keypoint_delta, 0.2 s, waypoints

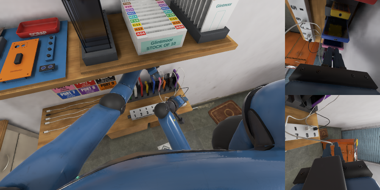R 244 645 353, 69 51 52, 46 -86 22, 15. L 100 646 547, 49 86 14, -28 0 96, 11. Base. Camera 839, 0 86 52, 100 0 0

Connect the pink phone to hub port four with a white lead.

R500500500507487503493513497 L500507499503501490497501511 B500500500
